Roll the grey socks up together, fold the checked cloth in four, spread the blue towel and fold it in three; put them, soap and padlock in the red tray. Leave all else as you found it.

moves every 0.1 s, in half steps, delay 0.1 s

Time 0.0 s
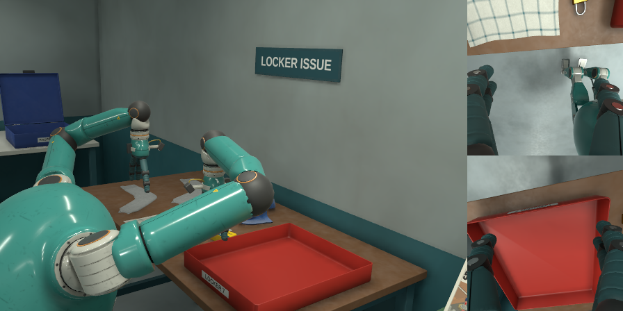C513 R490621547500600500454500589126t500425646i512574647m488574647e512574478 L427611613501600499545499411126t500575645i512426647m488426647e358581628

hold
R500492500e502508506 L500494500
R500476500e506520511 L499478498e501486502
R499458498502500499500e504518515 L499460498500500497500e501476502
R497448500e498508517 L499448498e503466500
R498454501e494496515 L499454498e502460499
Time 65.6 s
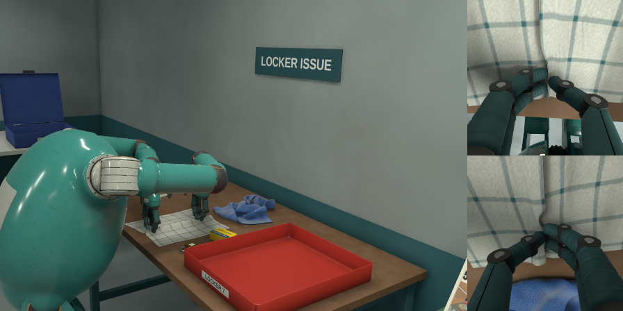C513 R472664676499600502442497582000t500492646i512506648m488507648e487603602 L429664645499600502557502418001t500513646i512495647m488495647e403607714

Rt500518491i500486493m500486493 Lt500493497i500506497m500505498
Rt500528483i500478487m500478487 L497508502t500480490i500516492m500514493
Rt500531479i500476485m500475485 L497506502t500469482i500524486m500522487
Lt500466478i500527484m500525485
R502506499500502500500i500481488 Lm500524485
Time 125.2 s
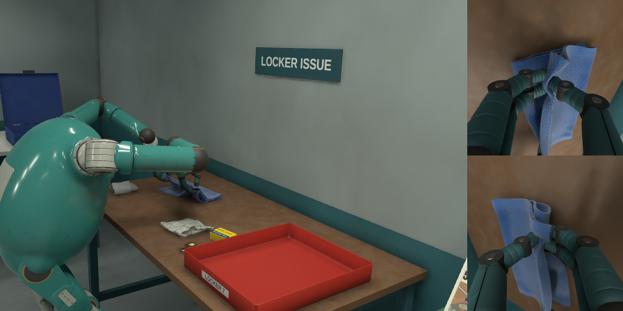C513 R459654728531591528432542440001t500485645i512502645m488504647e469599644 L422654769531591528568458561000t500512645i512496644m488497646e342572783

R483546485 L483544485t500471482i500518490m500522487
R491526492 L493528490t500479488i500510494m500514492
R498510497 L498510497t500496497i500495500m500496498
Lt500508500i500484502m500484500
Lt500511501i500483502m500482501
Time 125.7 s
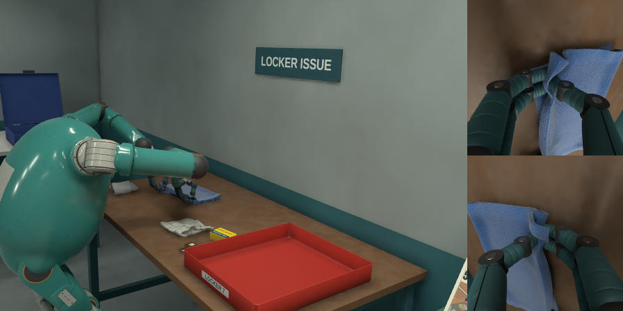C513 R456663726531591528432542440001t500485645i512502646m488504647e469604642 L419663766531591528568458561000t500512644i512494644m488495645e343577784

Lt500512502i500484503m500483502
Lt500505501i500487502m500487502
Li500488502m500489502
L497502500t500504500i500484502m500485502
L496484498498500501500t500511500i500476501m500476501
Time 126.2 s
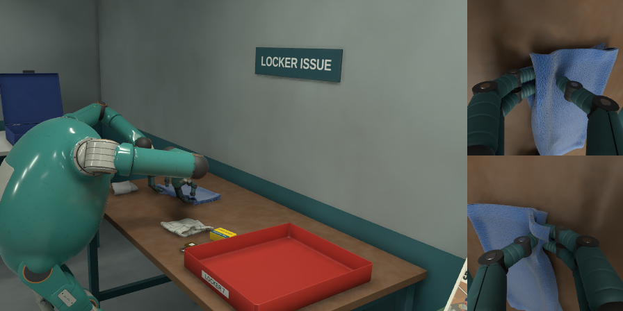C513 R456663725531591528432542440001t500485645i512502645m488504647e469604642 L419662767532591528568458561026t500523646i512481645m488480645e343577784

L496462498496500505500i500475501m500476500
L496450498485498519500i500481500m500481499
L495448496475500529500i500497500m500498500e508460491
L496466495481500522500i500508500m500508501
L499486496i500511500m500511501
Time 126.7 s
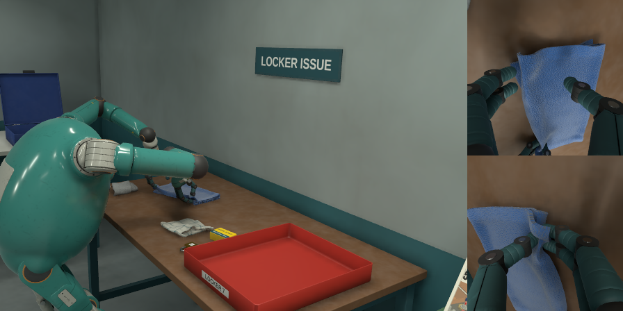C513 R456663725531591528432542440001t500485645i512502645m488504647e469604642 L418653766520596518571473565061t500534646i512455646m488456646e342571783

hold
L500500500i500505500
L502504499t500498500i500503500m500504500
L501524484497492502500t500496500
L501546472494484505500t500489498i500507499m500508499
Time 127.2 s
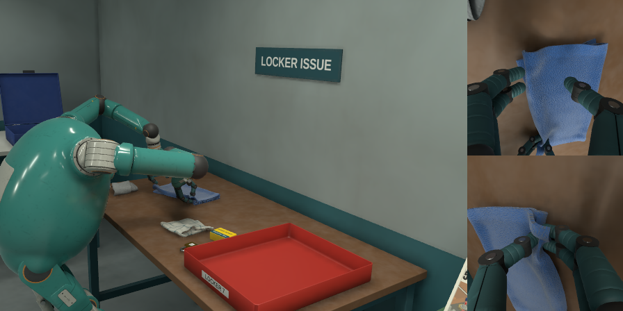C513 R456663726531591528432542440001t500485645i512502645m488504647e469604642 L418651765516597515572478565050t500534646i512467647m488467647e343569782

L500552470494484505500t500497499i500503499m500503499
L501546474494486505500t500503500i500501500m500499500
L499532486
L499522496
L500512500
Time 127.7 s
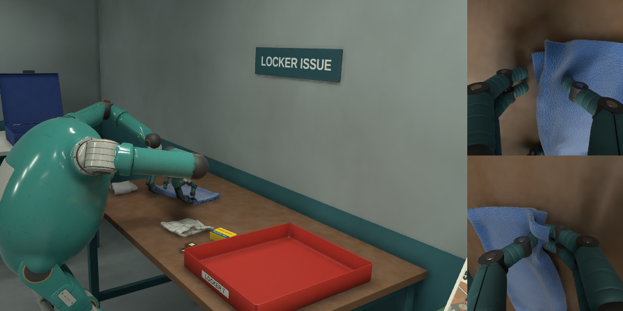C513 R456663725531591528432542440001t500485645i512502645m488504647e469604642 L418663759511599512565484575044t500531645i512470646m488470646e350575782

L500510500
hold
Li500499501
L501506502t500501501i500498501
hold
Lm500498501
Lt500496500i500503501m500503501
L501506502502500499500t500495500i500504501m500504501
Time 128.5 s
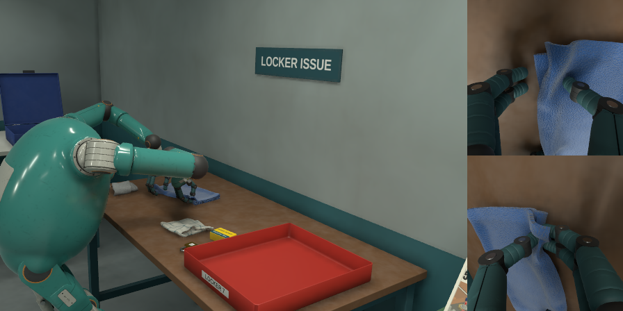C513 R456663725531591528432542440001t500485645i512502645m488504647e469604642 L417664758511599512565484575045t500532646i512470646m488470646e350576782

L504506505503500498500t500494499i500505500
L505506506505500496500t500494500i500505500m500505500
L504506505505500496500t500495500i500505500m500505500
L504506505505500496500t500495500i500505500m500505500
L504506505505500496500t500495500i500505500m500504500
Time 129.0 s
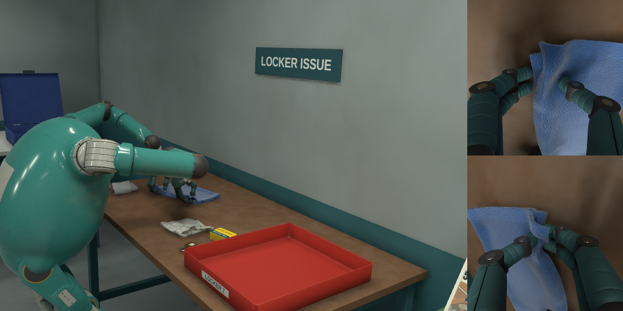C513 R456663725531591528432542440001t500485645i512502645m488504647e469604642 L418664759513598514564481574031t500525646i512477646m488477646e350576782

L504506505505500496500t500495500i500504500m500504500
L504506505506500495500t500495500i500504501m500504501
L502506503506500495500t500495500i500504501m500504501
L501508504508500494500t500494499i500504500m500504500
L502508506510500493500t500494500i500505500m500505500
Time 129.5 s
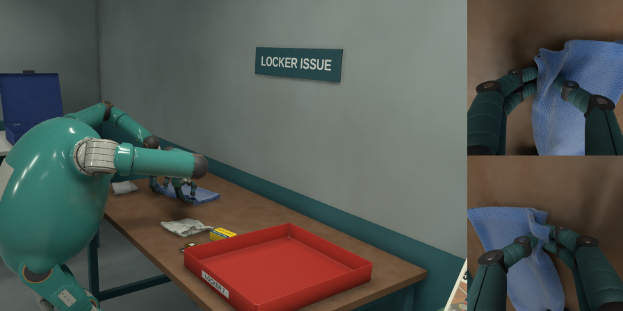C513 R456663725531591528432542440001t500485645i512502645m488504647e469604642 L419664760517597519563474573019t500519646i512483647m488483647e350576782

L502508506510500493500t500494500i500505500m500505500
L502508506511500491500t500494499i500505500
L502508506511500489500t500499499i500505500m500505500
Li500506500m500505500
L501506504503500498500i500506500m500505500
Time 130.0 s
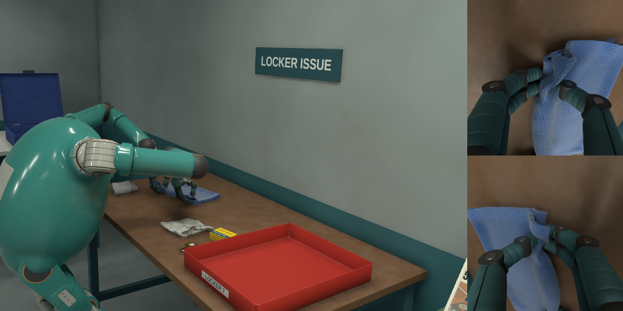C513 R456663725531591528432542440001t500485645i512502645m488504647e469604642 L420664761525593528560462570012t500517646i512489647m488488647e350578782

Li500506500m500505500
Lt500497499i500506499m500505500
L498506501t500497499i500507499m500506500
Li500507499m500506500
Li500507499m500507499
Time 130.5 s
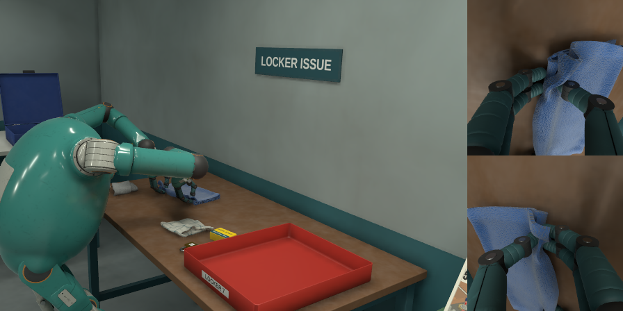C513 R456663725531591528432542440001t500485645i512502645m488504647e469604642 L420664761526592529560461570011t500521647i512494648m488492647e350578782

Lt500489496i500507497m500506497
Lt500476490i500516491m500515492
Lt500465482i500524485m500523486
Lt500464480i500525484m500525485
Li500524485m500524486
Lt500466481
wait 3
R506476501 L505476504
R511452501 L512450506
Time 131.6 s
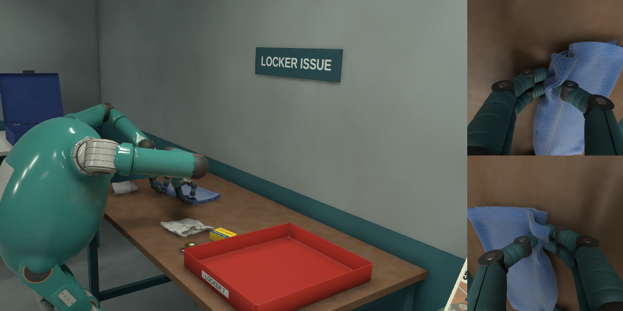C513 R456663725531591528432542440001t500485645i512502645m488504647e469604642 L420664762526592529560461570005t500518646i512497647m488495646e350578782

R515440503 L516436508
R512442503 L516436508
R514440502 L516436508e500468493
R514446502 L515442506e500468493
R508466501 L508464504
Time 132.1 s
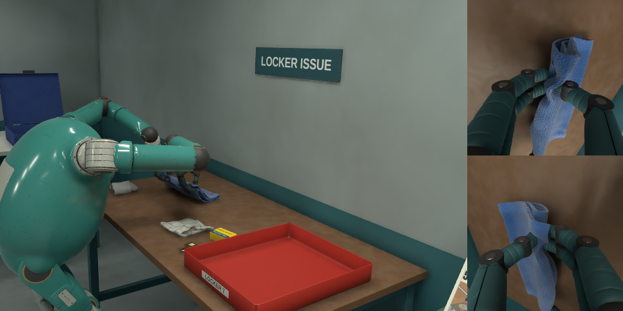C513 R459648726531591528432542440001t500485645i512502645m488504647e470596642 L424649763525592529560462570005t500518646i512497646m488495646e348571781

hold
hold
hold
hold
hold
R518454494505502491500 L518454494507506492500
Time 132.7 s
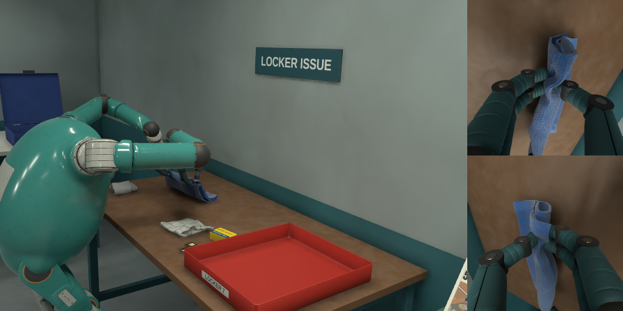C513 R460644726531591528432542440001t500485645i512502645m488504647e470593642 L425644764525592529560462570005t500518646i512497646m488495646e348568781

R539410488511504484500 L537410489512510486500
R549392482512506483500 L548392483515512483500
R554408479511506484500 L555406480513512485500e518460484
R566426477510506487500 L569426478512512486500
R579442472509504488500 L582444475510510487500
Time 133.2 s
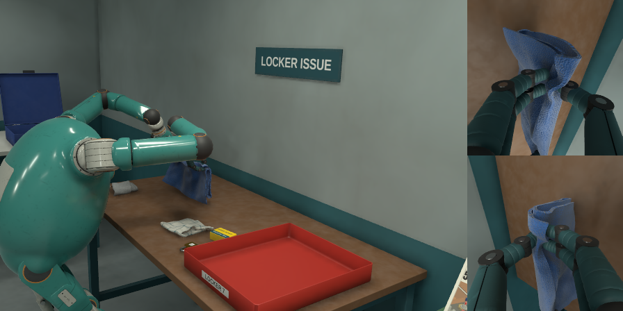C513 R470624723543584534435554446001t500485645i512502645m488504646e473583635 L435624761538586534560449561005t500518646i512498646m488496646e350561778

R592464465507504490500 L597464469510508490500i500523486
R599478462508504491500 L607478466510506490500
R605488460507502492500 L612486465508506491500
R608488460505502491500 L613488466507506490500e585506447
R608488460505502491500e506496445 L614488465507506490500e583506441
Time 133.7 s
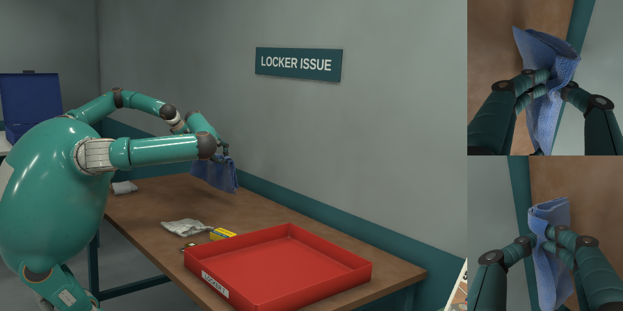C513 R495614714551577538439563453000t500485645i512501645m488503646e477580620 L462614753548579538559439552005t500519646i512498646m488496646e371560769

R605488460508504491500 L612488465510506490500e580514436
R605486460508504491500 L612488465510506490500e575514430
R604492458507502492500 L612492465508506491500
R605492460507502492500i500479488 L614492465510506490500
R602488462507502490500 L610490466510506490500
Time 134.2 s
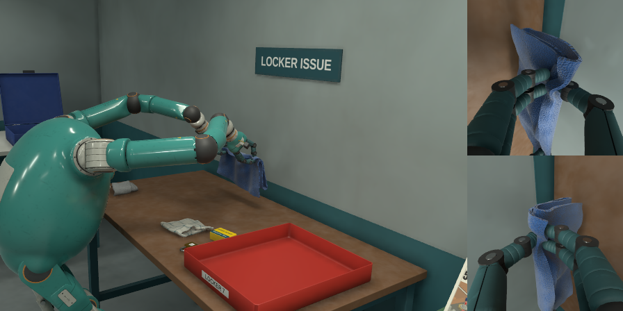C513 R524611703558571541443571458000t500485645i512501645m488503646e478580607 L493611744556572541557431544004t500519646i512498646m488496645e393563750

R581492468505502491500m500476486 L588494473507506492500
R557492476504502495500 L564496481505504494500
R547494482503502498500 L553496487505504494500
R547494482504502495500 L552496485505504494500
R535498486 L539498488
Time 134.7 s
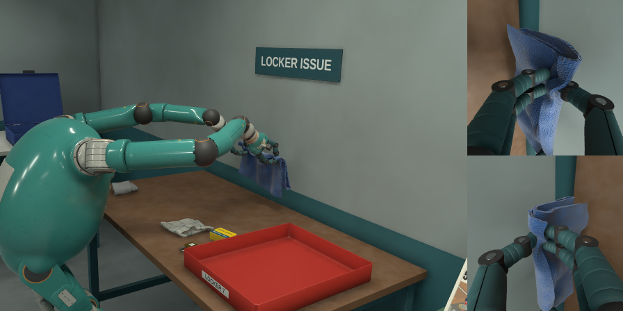C513 R545608695562566543446576462000t500485645i512501645m488503646e478582603 L515608737561566543554425538004t500519646i512498645m488497645e407571727

R517498492
L504498502
hold
hold
L502500499502500499500
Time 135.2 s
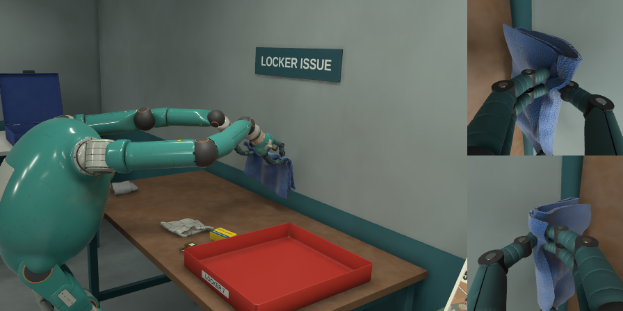C513 R550608693563564543448577463000t500485645i512501645m488503646e478582603 L520608736563564544553424536004t500519646i512498645m488497645e409575718

hold
hold
B500499500
B499497500
B498494500
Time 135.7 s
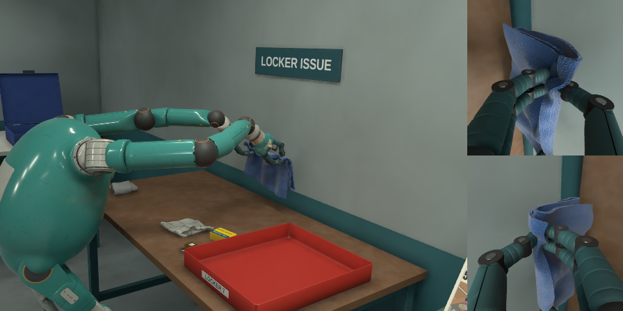C513 R550608693564564543448577463000t500485645i512501645m488503646e478582603 L521608736563564544553423536004t500519646i512498645m488497645e410575718

B498491500
B497489500
B496486500
B495483500
B495481500
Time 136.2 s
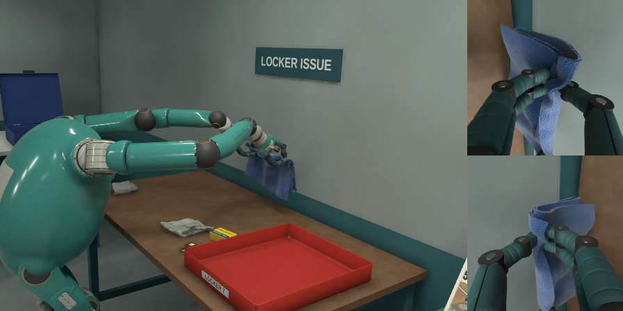C513 R551608688564564543448577463000t500485645i512501645m488503646e480582598 L522608731563564544553423536004t500519646i512498645m488497645e411575713

B494479500
B493476500
B492473500
B492471500
B492470500
